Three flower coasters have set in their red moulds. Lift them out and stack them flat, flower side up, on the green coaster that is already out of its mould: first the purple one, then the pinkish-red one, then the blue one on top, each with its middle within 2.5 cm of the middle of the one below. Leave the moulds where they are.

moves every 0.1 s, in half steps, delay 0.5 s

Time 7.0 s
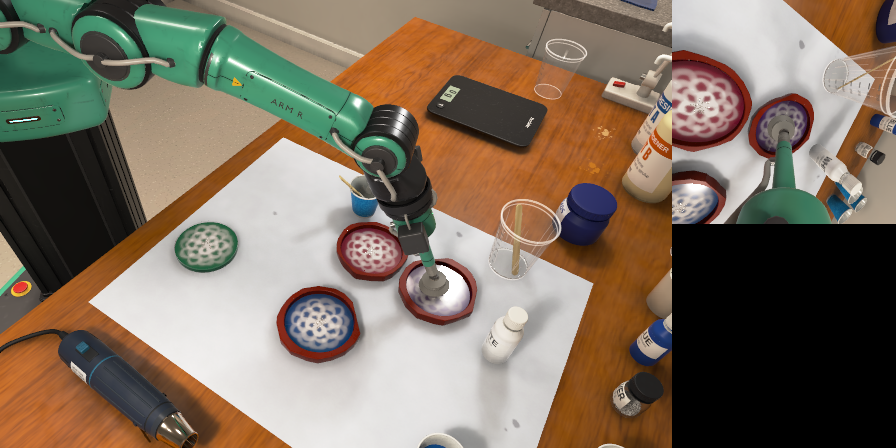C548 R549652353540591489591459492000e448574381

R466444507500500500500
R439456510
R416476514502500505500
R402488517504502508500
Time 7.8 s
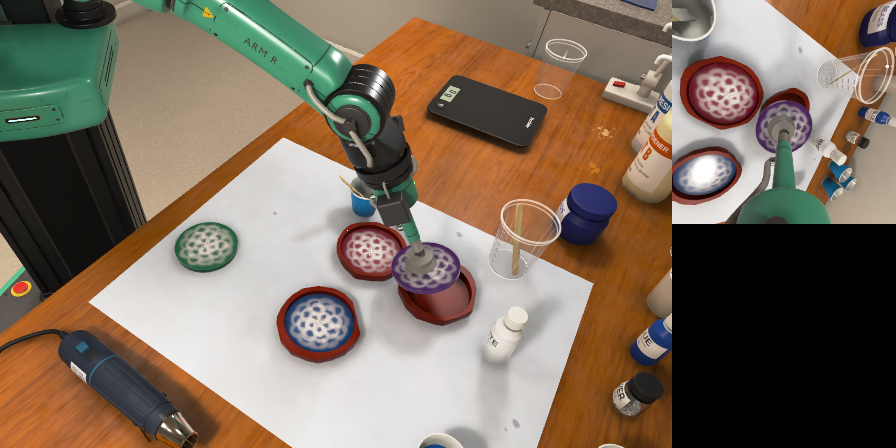C548 R540640354541590488590458493000e444550382

R400502517504502512500
R400502517503502510500
R400502519503502510500
R400502519503502510500
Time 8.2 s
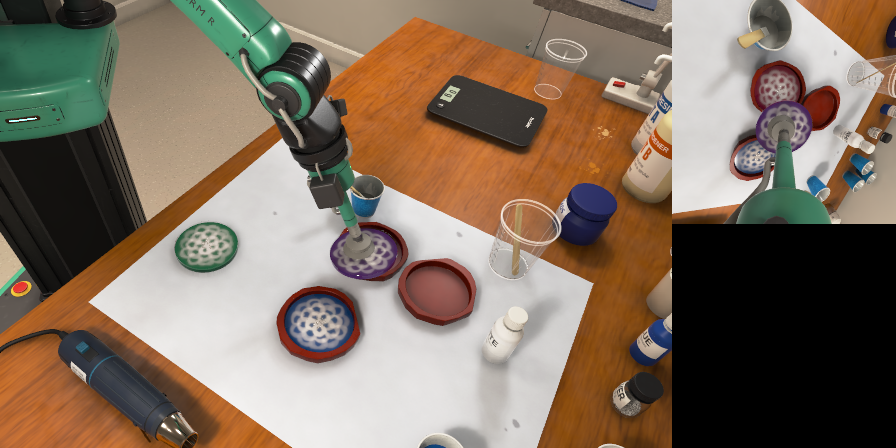C548 R517639359535593489593464491000e433531384

R400506519503504510500
R400512517504504508500
R403518516504504506500
R419524513502502505500
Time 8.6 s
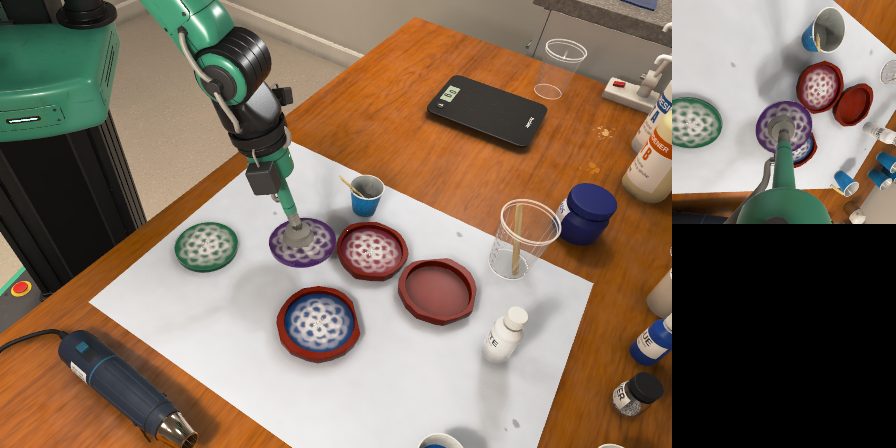C548 R495639363527596491595472488000e424520386

R438528512501502503500
R461522507
R482512502
R496504499
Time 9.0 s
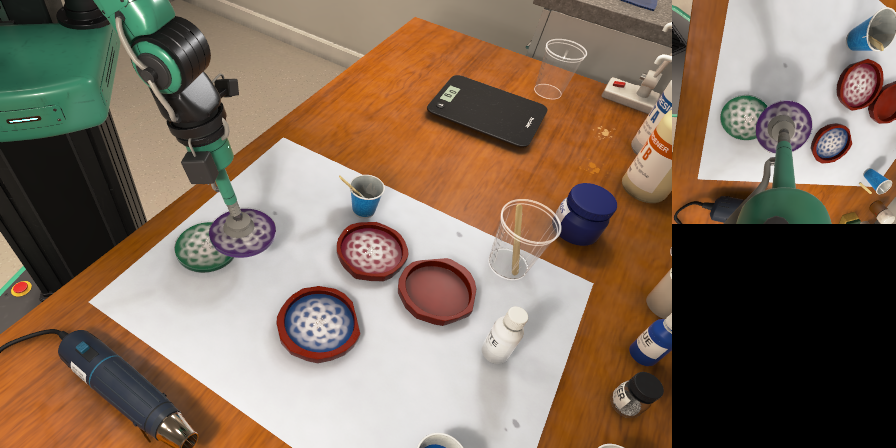C548 R474641367521598493597479485000e414512388

hold
hold
hold
hold
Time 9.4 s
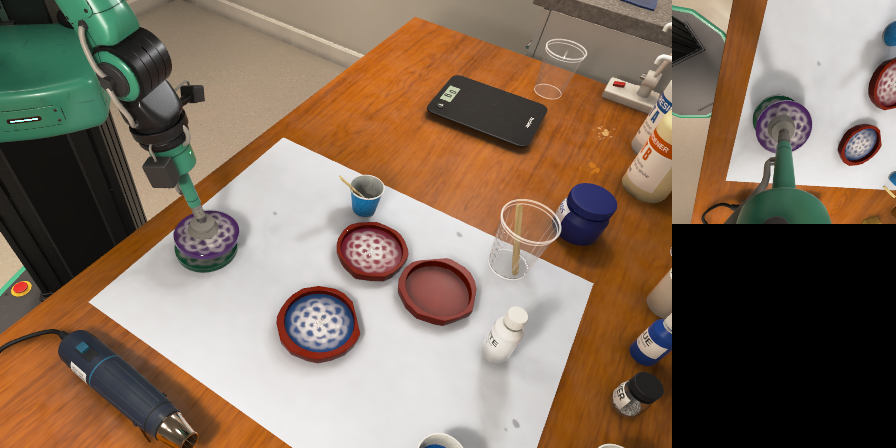C548 R462645370518598494597481484000e410511389

hold
R503502497
R504502495
hold
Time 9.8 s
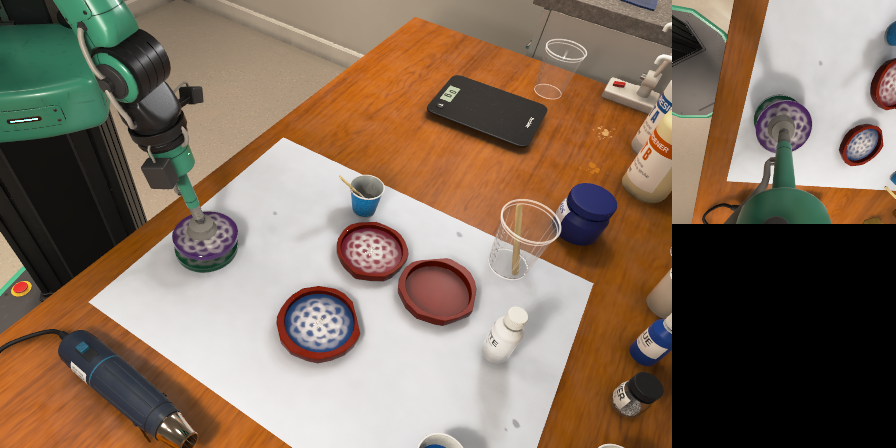C548 R461646370518598494597481484000e410511388

hold
hold
R497516503505500493500
R494532506510500491500
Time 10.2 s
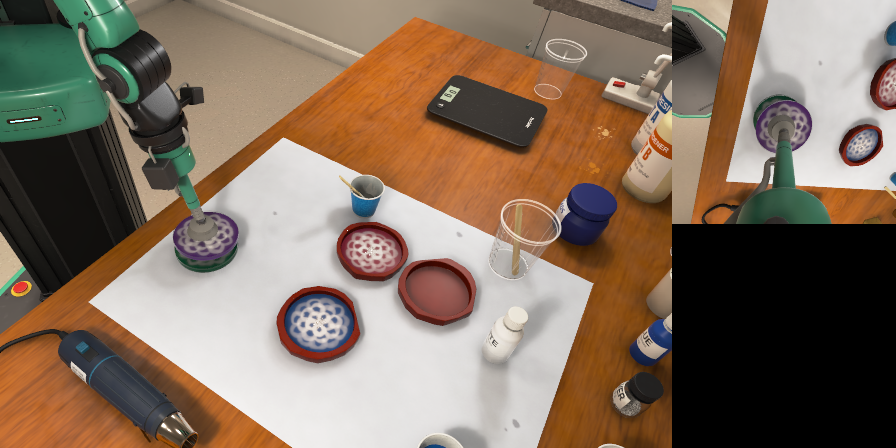C548 R462646369518598494597481484000e410511388

R495534502
R500524500501500496530
R500514500
R499510502500500500500
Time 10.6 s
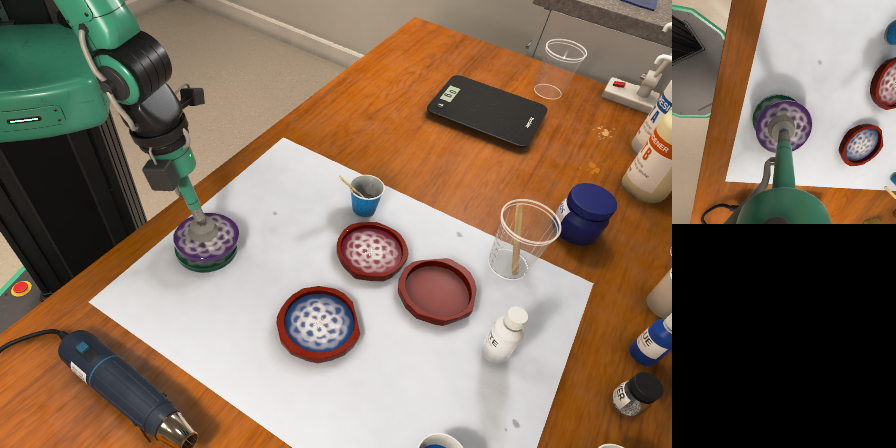C548 R462646369519598494597481484000e410511388

hold
R497498501
R497478501
R506460502
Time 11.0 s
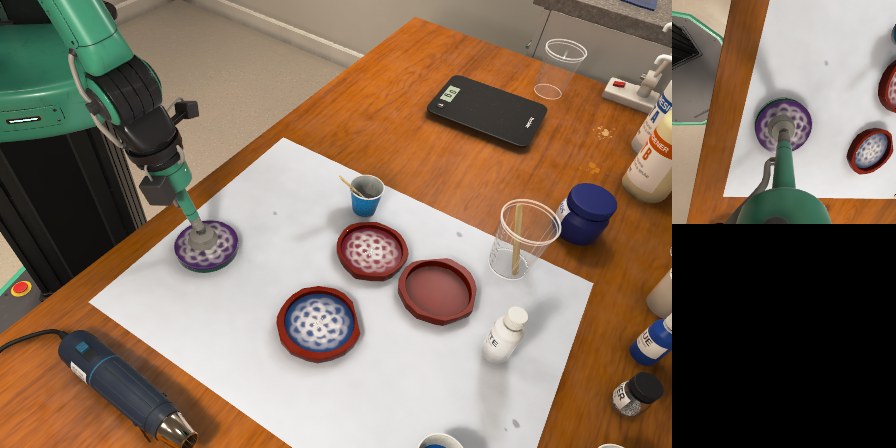C548 R461651370522598498596478483000e412514386

R538452501500496500500
R572456501499492502500
R596468501499492504500
R604482502499492504500
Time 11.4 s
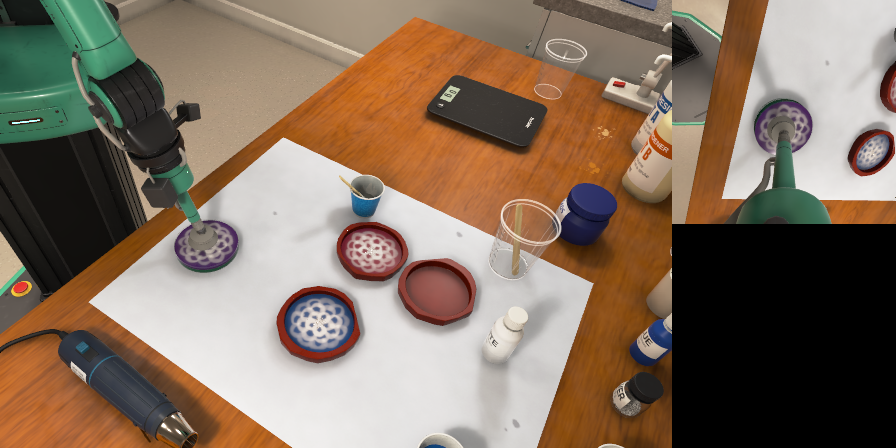C548 R461652370521598498596479483040e412515386

R608490501499492502500
R606494500499494502500
R606496500497494501500
R606498500497494501500
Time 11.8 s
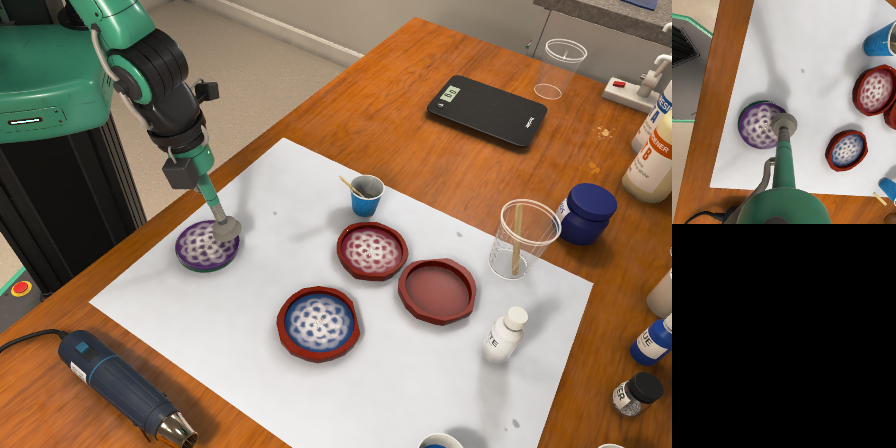C548 R472643370521598498597479487040e412511388

R606502502497494501500
R602506501497494501500
R587510502
R564514500
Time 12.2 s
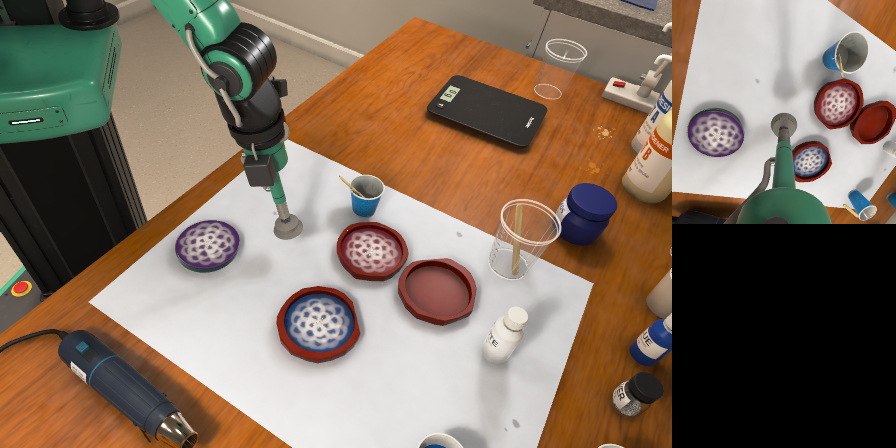C548 R495641370518598498598482491040e424519388

R534514500501498498500
R511508500
R500502500
hold
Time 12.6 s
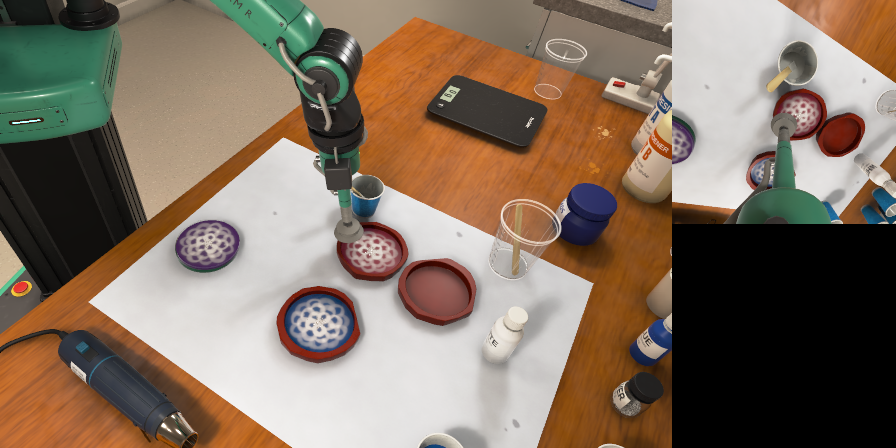C548 R518643370515599497599485496040e437534388

hold
hold
hold
hold
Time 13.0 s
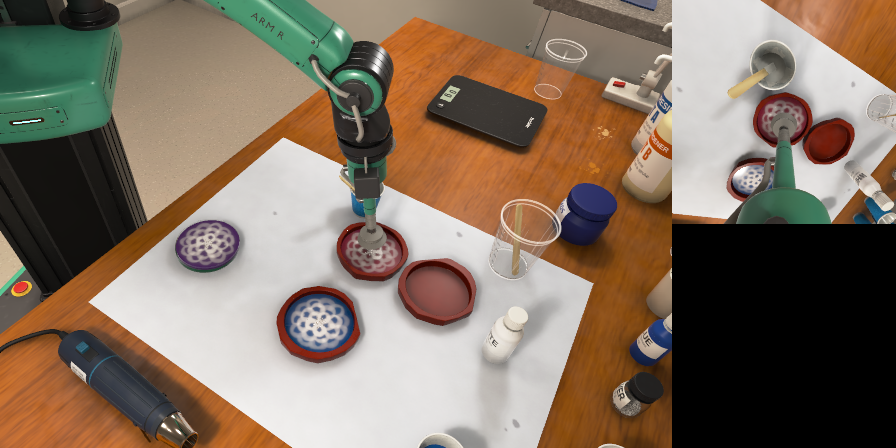C548 R524645370515599497599485497040e443544387

R496496501
hold
hold
hold
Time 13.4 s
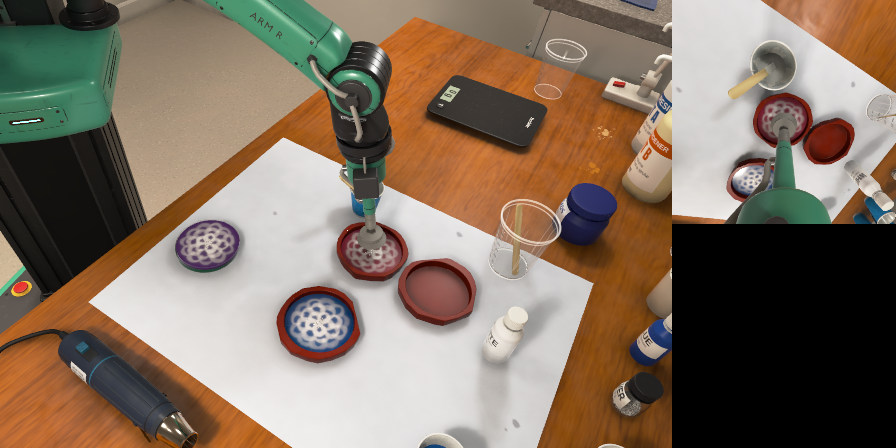C548 R524645370516599497599484497040e442543388

R498516499
R501530498497500501500
R501536498
R504530501500500500460
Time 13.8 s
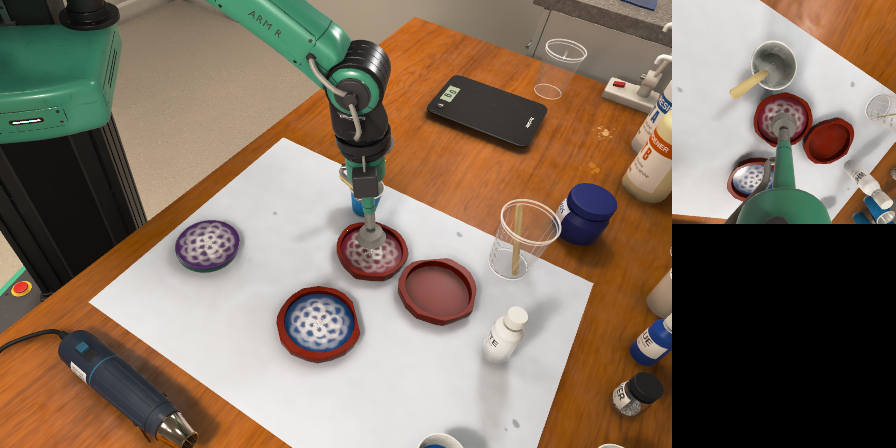C548 R524645370516599497599484497040e442543388

R502520501
R498510499
hold
R496504501
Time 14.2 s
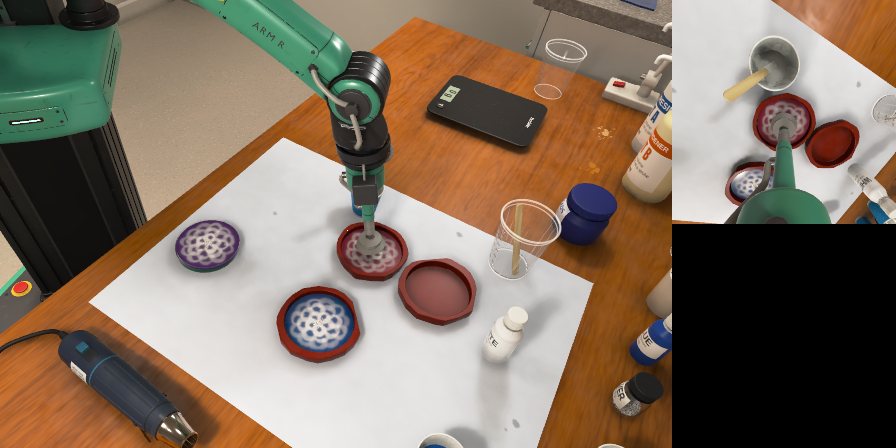C548 R524649370515599496599485497040e443545387

hold
hold
hold
hold
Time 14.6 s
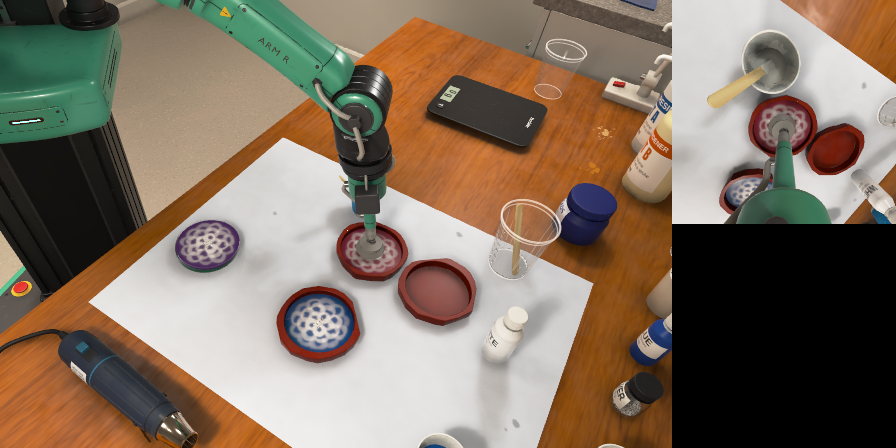C548 R525653370515599497599485497000e445549387

hold
R503482499
R498460499
R477442498499502497500
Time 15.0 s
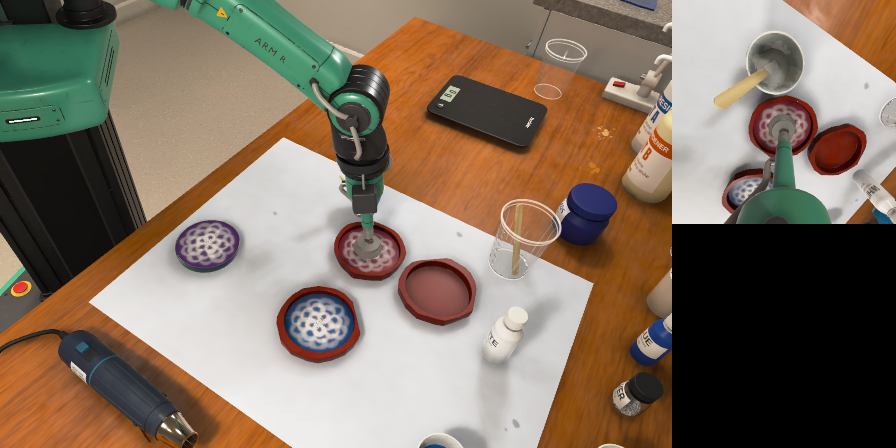C548 R524653370515599497599485497000e445550387

R446444497
R418456496500504500500
R403476499501504503500
R396490498501506504500
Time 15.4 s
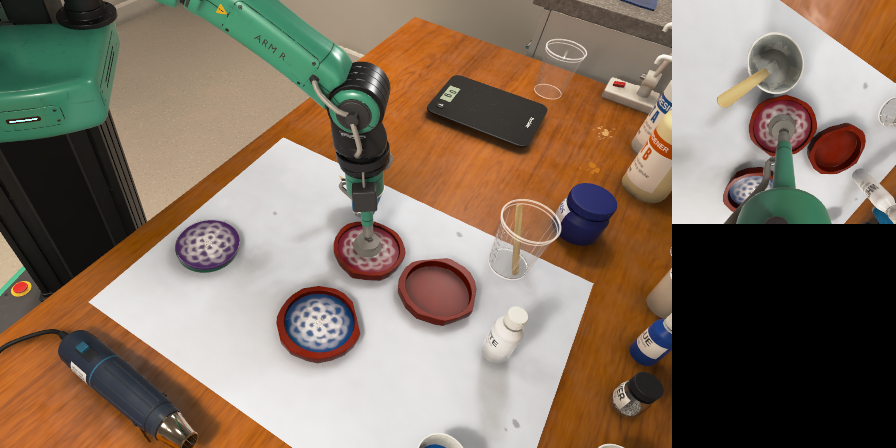C548 R524651370515599497599485497000e445549387

R397496496501506504500
R397500496501506503500
R394502498501506503500
R396506498501508503500
